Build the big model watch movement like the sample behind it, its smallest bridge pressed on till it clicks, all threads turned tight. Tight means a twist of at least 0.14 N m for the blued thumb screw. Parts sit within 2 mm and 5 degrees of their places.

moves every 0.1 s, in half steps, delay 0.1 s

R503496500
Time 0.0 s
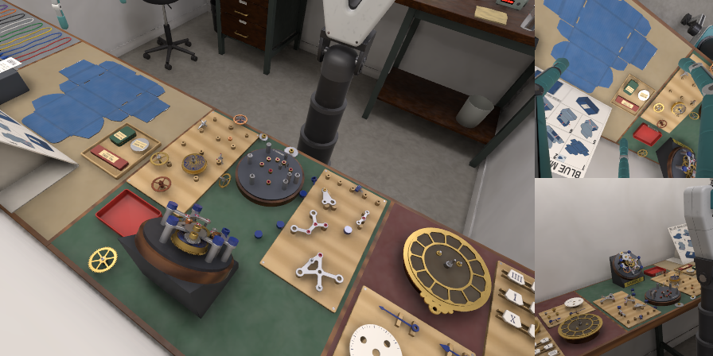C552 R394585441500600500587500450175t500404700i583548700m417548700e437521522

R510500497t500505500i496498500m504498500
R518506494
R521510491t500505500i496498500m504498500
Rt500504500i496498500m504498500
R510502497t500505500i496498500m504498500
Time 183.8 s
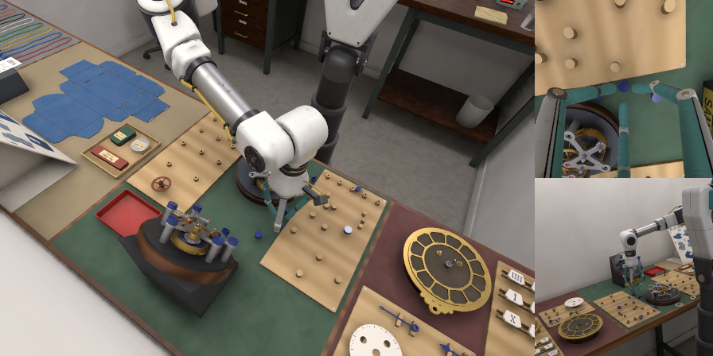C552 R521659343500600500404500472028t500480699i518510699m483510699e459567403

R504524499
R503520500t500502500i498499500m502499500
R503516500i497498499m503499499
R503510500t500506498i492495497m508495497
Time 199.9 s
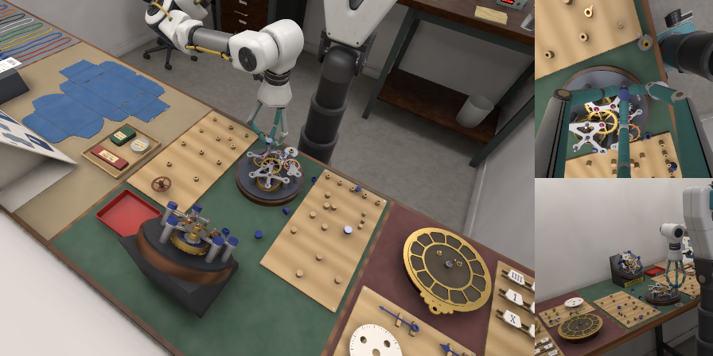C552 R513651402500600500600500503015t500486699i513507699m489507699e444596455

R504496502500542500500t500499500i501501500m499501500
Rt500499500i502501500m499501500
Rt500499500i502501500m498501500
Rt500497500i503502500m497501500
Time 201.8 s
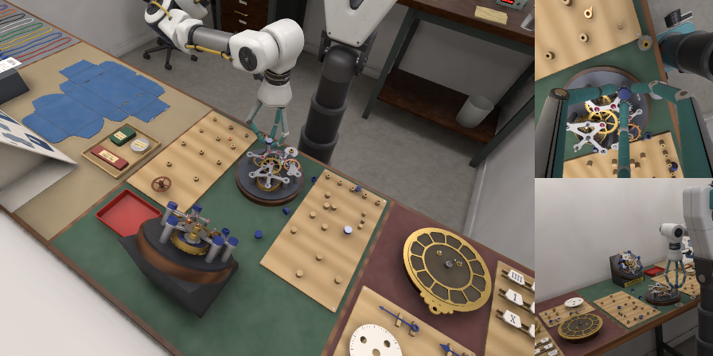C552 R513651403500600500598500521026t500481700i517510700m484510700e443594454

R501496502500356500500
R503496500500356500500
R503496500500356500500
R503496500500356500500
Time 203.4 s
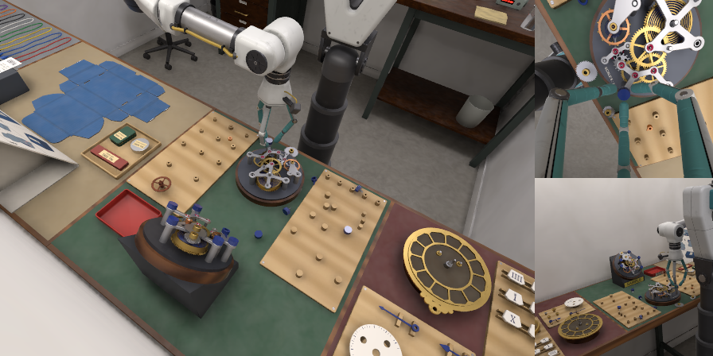C552 R513650403500600500401500483026t500481700i517510700m484510700e433567439

R504498502500356500500
R502498503500356500500
R501498502500356500500
R503500500500354500500
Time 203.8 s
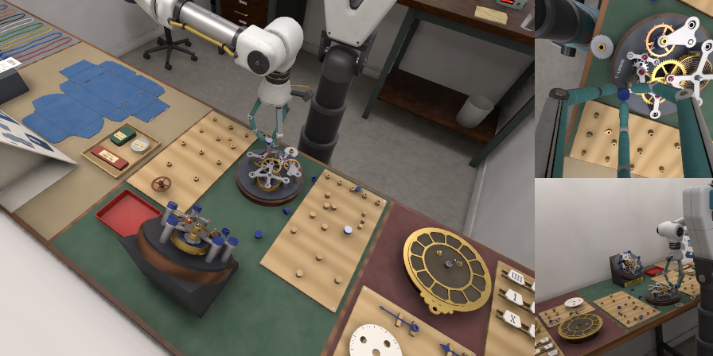C552 R513650403500600500442500419026t500481700i517510700m484510700e433561435

R503500500501354502500e499456478
R503500500501356502500
R503500500501356502500
R503500500500362500500t500504500i497499500m503498500
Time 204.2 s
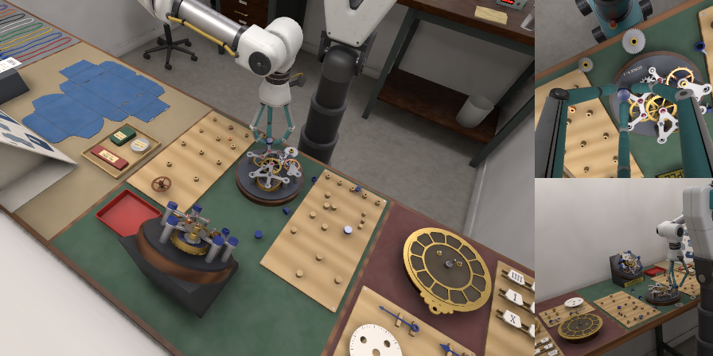C552 R513650403500600500516500401026t500481700i517510700m484510700e433555431

R503500500500388500500t500506500i495498500m504497500
R501500502500424500500t500506500m504497500
R503500500500458500500t500502500i495497500m505497500
Rt500502499i499499499m501500499
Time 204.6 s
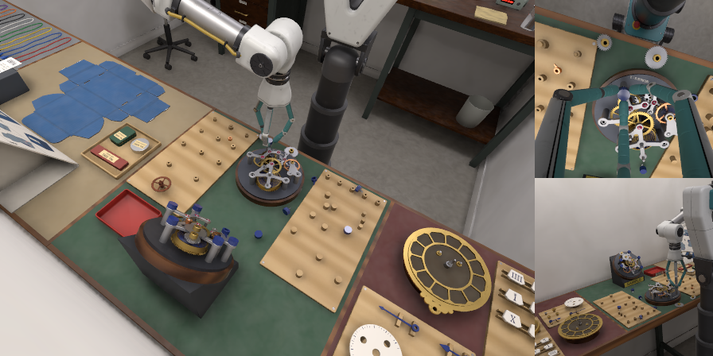C552 R513651403500600500572500430018t500485700i513508700m487507700e434550428

Rt500509497i491494496m510495496
Rt500517494i482489492m519490492
Rt500522492i476485489m525486489
hold
R503498500500506500500t500520492
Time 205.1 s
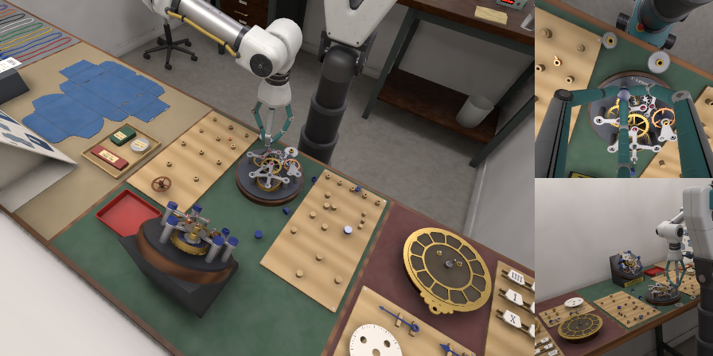C552 R513651403500600500577500437014t500487699i511508699m488507699e434549428

R503498500500542500500
R503498500500584500500
R503498500500620500500e494528525
R506498501500636500500
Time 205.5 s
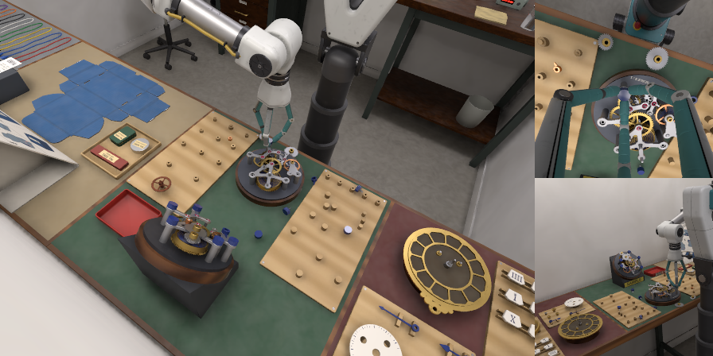C552 R513651403500600500566500424014t500487699i512507699m489508699e433551429

R506498501500642500500m522484489
R504498499500644500500
R503498500500644500500
R503498500500644500500
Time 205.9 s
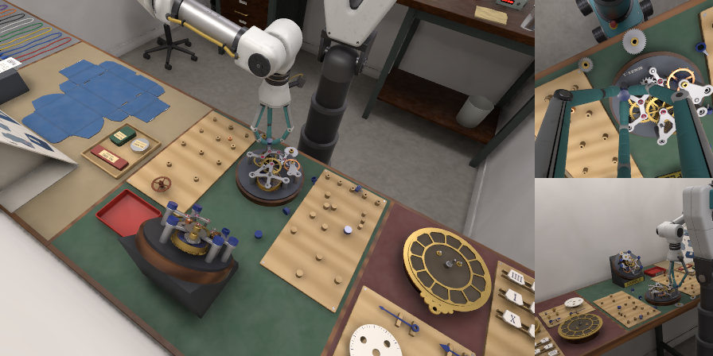C552 R513651403500600500497500400014t500487699i512507699m489507699e433556432

R503498500500644500500
R503498500500644500500
R503498500501644502500
R503498500501644502500e499534526
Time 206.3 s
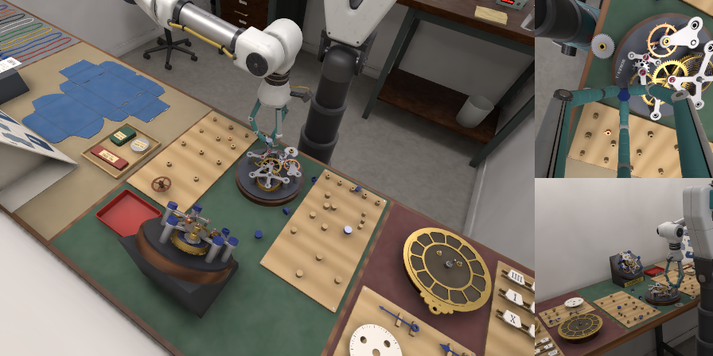C552 R513651403501600500428500430014t500487699i512507699m488507699e433563437

R503498500500646500500
R503498500500646500500i476487490m522483489
R503498500500646500500
R503498500500644500500
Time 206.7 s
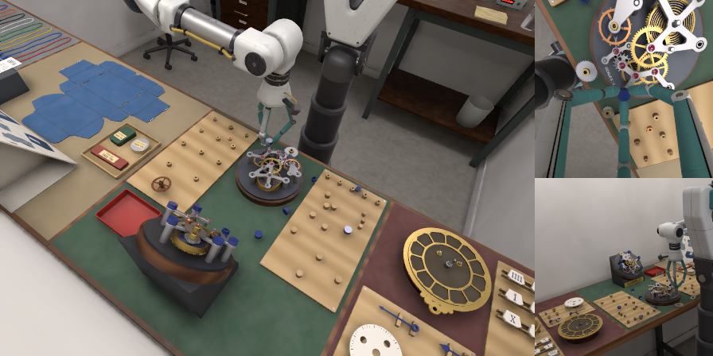C552 R513651403501600500400501501014t500487699i512507699m488507699e434569440

R503498500501644502500
R503498500501644502500
R503498500501644502500
R504498502498644501500e508534530
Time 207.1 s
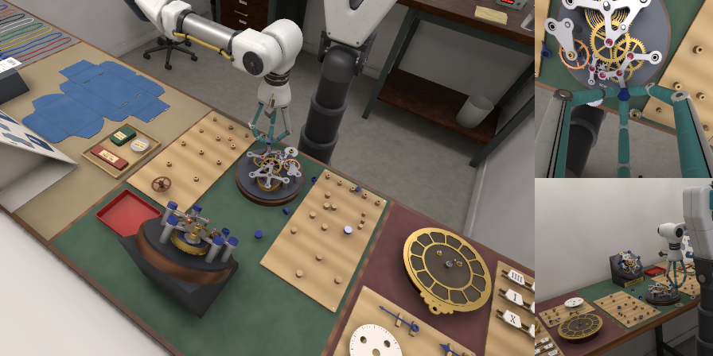C552 R513651403501600500429500571014t500487699i511507699m488507699e435576444

R504498502498644501500
R504498502498644501500
R503498500500646500500
R503498500500646500500
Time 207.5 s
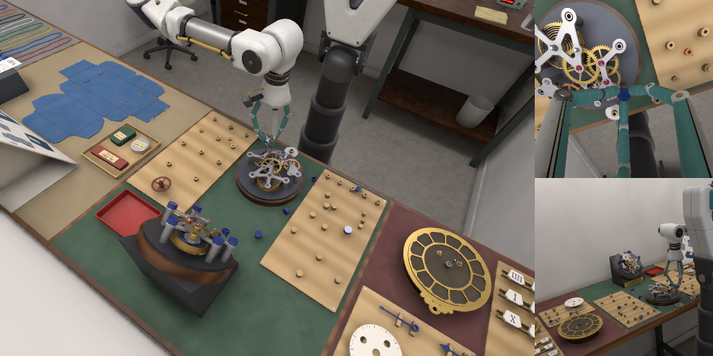C552 R513651403500600500499500600014t500487699i511507699m488507699e437582447

R503498500500646500500
R503498500500644500500
R503498500500644500500e518538527
R503498500500644500500
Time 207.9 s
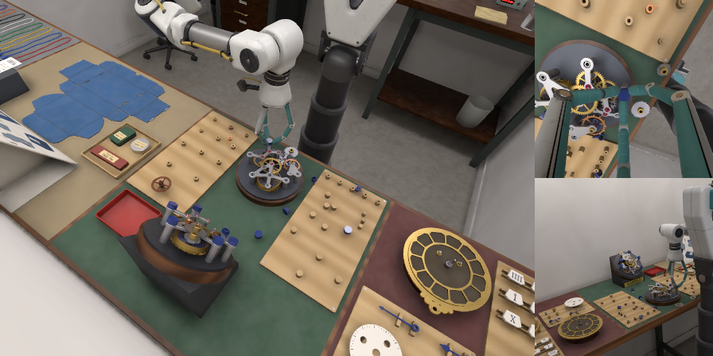C552 R513651403500600500570500572014t500487699i511507699m488506699e440589451

R503498500500644500500
R503498500500638500500t500514495i482490492m518488492
R503498500500612500500t500505499i494497498m506496498
R503498500501578502500t500499500i500501500m499500500
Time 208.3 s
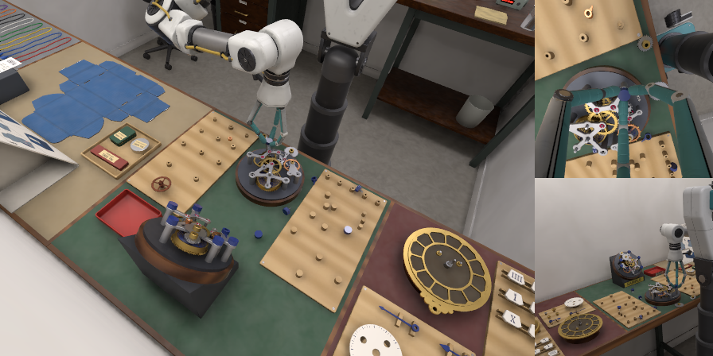C552 R513651403500600500600500503014t500487699i512507699m488506699e444596455

Rt500499500i501501500m499500500
R503498500500520500500t500499500i501501500m498500500
Rt500498500i501501500m498501500
Rt500497500i502502500m497502500
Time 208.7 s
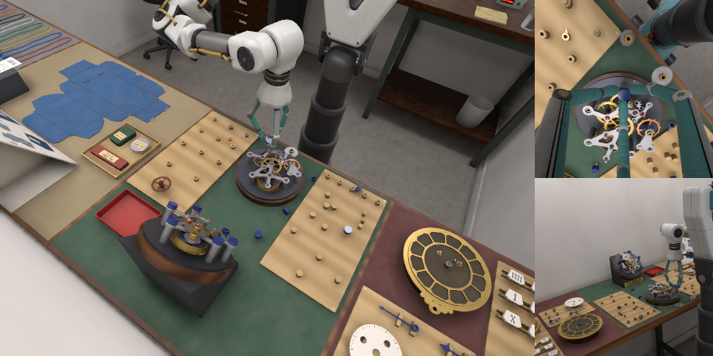C552 R513651403500600500595500470019t500485699i514508700m486507699e446599457

hold
Ri502501500
R504498502501492502500t500499500i501500500
R504498502500456503500m500501500
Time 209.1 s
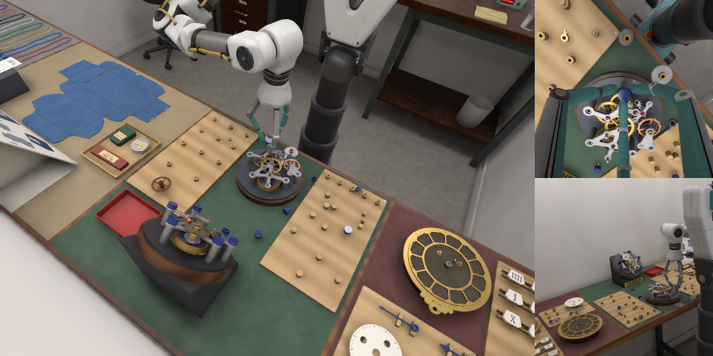C552 R513651403501600500595499468025t500482699i516510700m483509700e446599457

R504496499498414501500t500499500
R503496500500382500500
R503496500500366500500
R503496500500360500500
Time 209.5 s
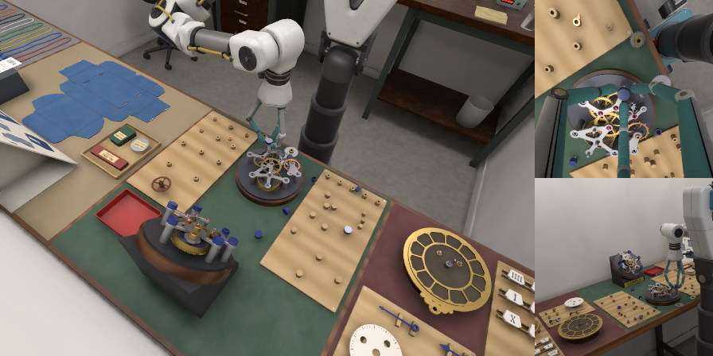C552 R513651403500600500600500502026t500481700i516510700m483510700e444596455

R503496500500356500500e469444479
R503496500500356500500
R501496502500356500500
R501496502500356500500
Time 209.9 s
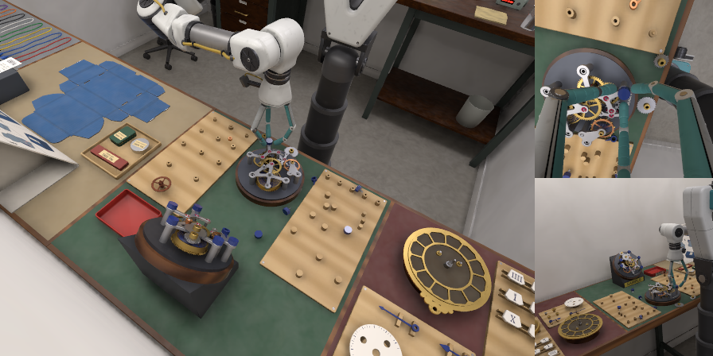C552 R513651403500600500571500571026t500481700i516510700m483510700e440589451

R504496502500356500500
R503498500500356500500
R503498500500356500500
R503498500500356500500
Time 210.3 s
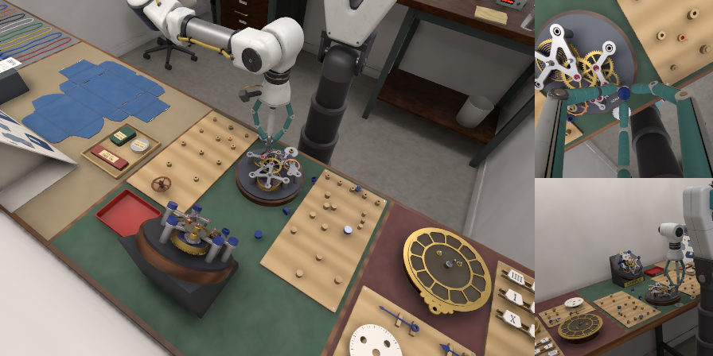C552 R513650403500600500501500600026t500481700i516510700m483510700e437582447

R503498500500356500500e482454483
R503498500500354500500
R503498500500354500500
R503498500500356500500
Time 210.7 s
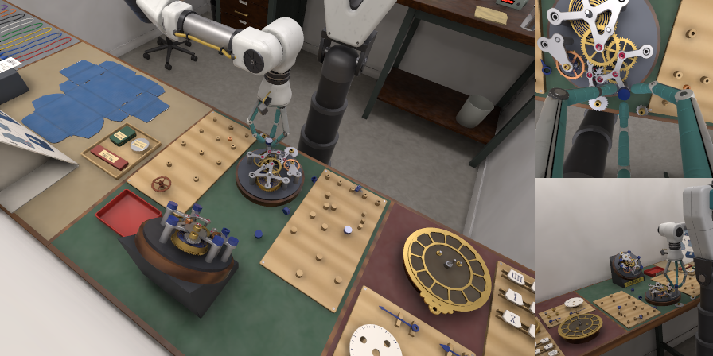C552 R513650403500600500430500572026t500481700i516510700m483510700e435575443

R503498500500356500500
R503498500500356500500
R503498500500356500500e489454483
R503498500500356500500
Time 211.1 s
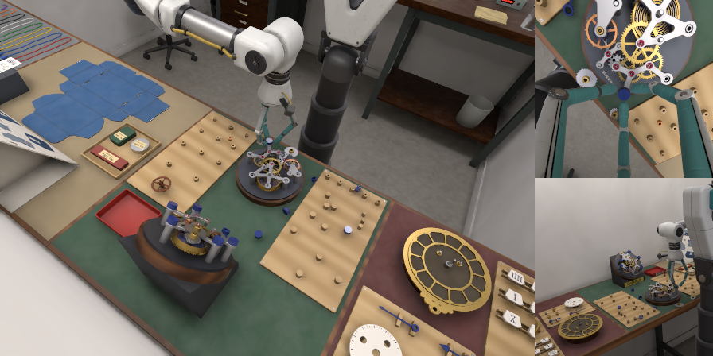C552 R513650403500600500400500502026t500481700i516510700m483510700e434569440

R503498500500356500500
R504498502500356500500
R502498503500356500500
R501498502500356500500
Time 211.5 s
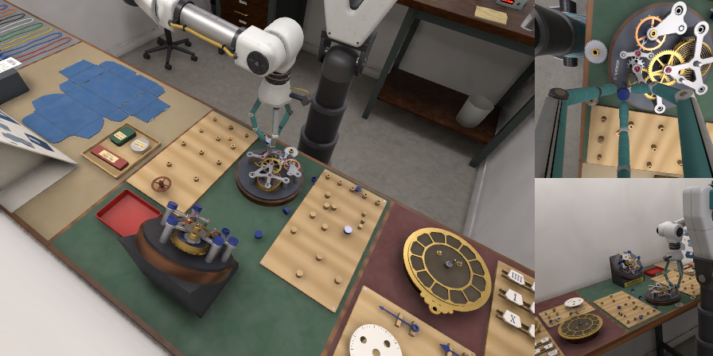C552 R513650402500600500427500432026t500481700i516510700m483510700e433563436

R503500500500354500500
R503500500500354500500e500454480
R503500500500356500500
R503500500501356502500
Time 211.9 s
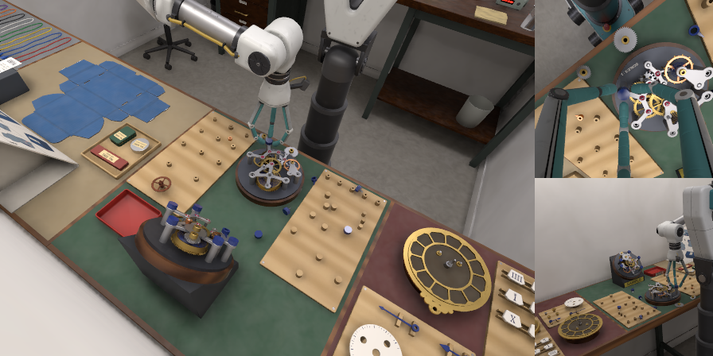C552 R513651403500600500496500400026t500481700i516510700m483510700e433557433

R503500500501362502500t500503500i497498500m502498500
R504502502500388500500t500505500i496497500m504497500
R502500503500422500500t500505500i496497500m504497500
R501500502500458500500t500505500i495497500m505498500
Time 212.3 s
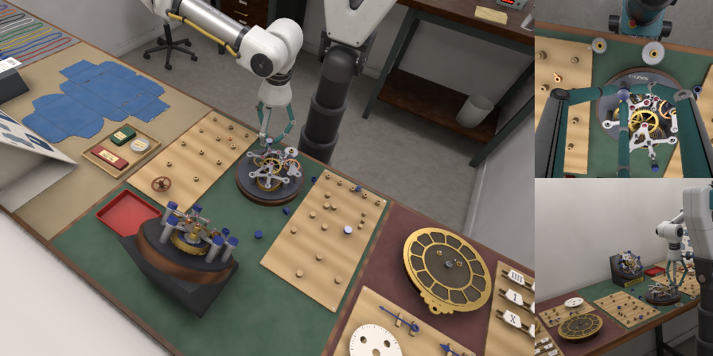C552 R513651403500600500564500424021t500483700i514508700m485508700e434551428

Rt500500499i499500500m501500500
Rt500507497i491494496m510495496
Rt500514495i482489492m519489492
Rt500519493i475485488m525486488
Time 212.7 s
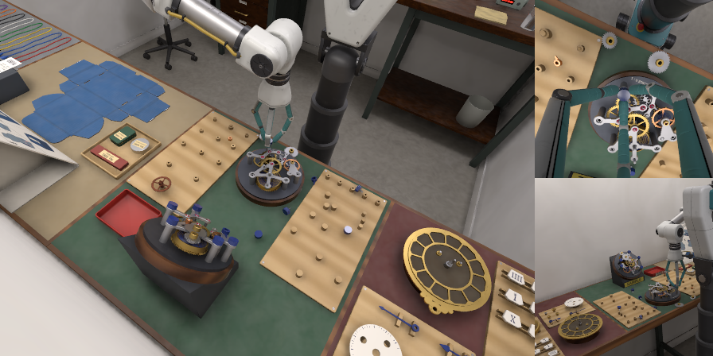C552 R513651403500600500577500437017t500485699i513508700m487507700e434549428

hold
R503498500500506500500m524487489
R504498499500542500500
R504498499500584500500
R506498501500618500500
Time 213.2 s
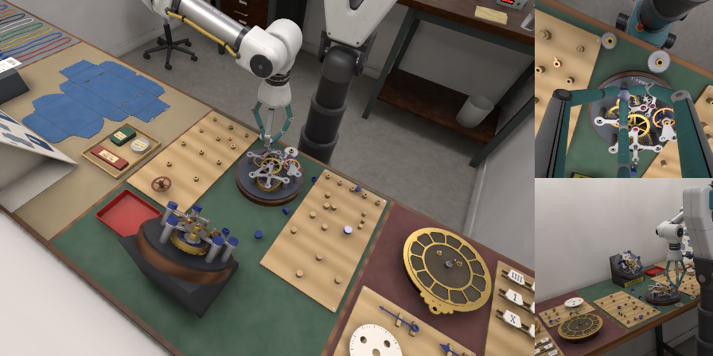C552 R513651403500600500574500433014t500487698i512506699m488506699e434550428

R504496502500636500500
R504498502500642500500i474488489
R504496499500644500500
R504496499500644500500e496534528
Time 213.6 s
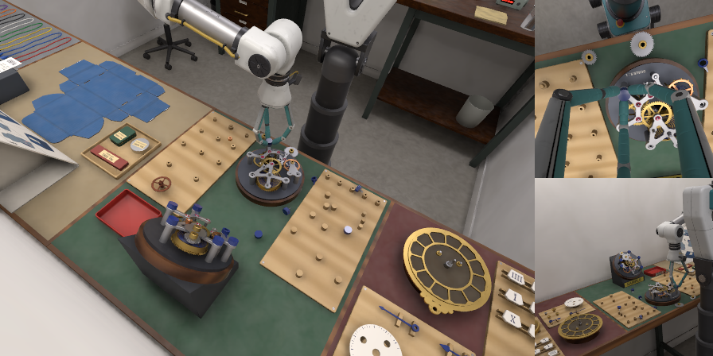C552 R513651403500600500517500401014t500487698i512506699m488507699e433556432

R504496499500644500500
R503498500500644500500
R503498500500644500500
R503496500501646502500
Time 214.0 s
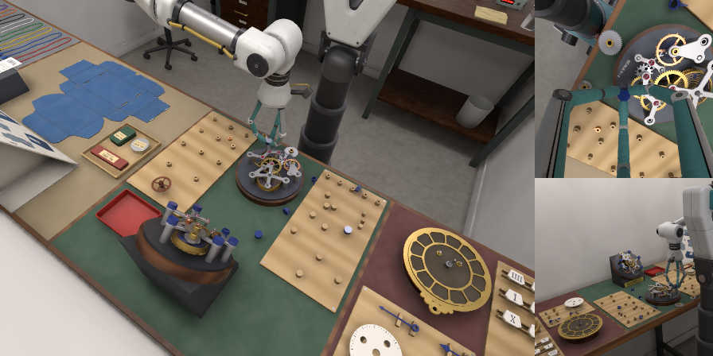C552 R513651403501600500443501418014t500487698i511507699m488506699e433562435

R503496500501646502500
R503496500501646502500
R503496500498644501500
R503496500498644501500
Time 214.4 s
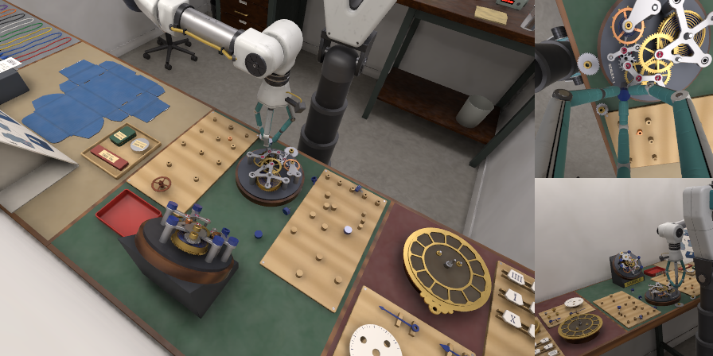C552 R513651403500600501402501482014t500487698i512507699m488506699e434568439

R503496500498644501500e503534530
R503496500500644500500
R503496500500644500500
R503496500500644500500
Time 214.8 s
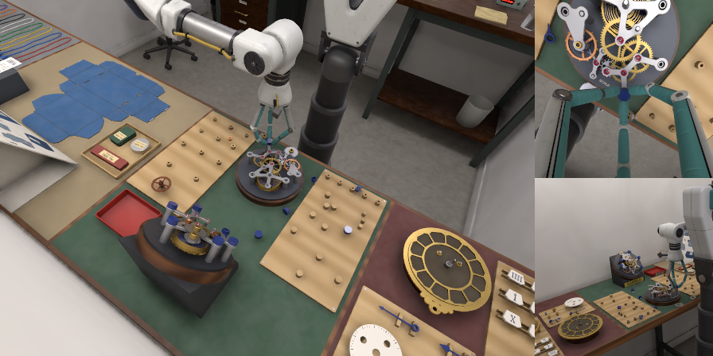C552 R513651403500600500417500556014t500487698i512507699m488507699e435575443

R503496500500646500500
R503496500500646500500
R503496500500646500500e511534527
R504496502500644500500t500516495i474487488m525487489
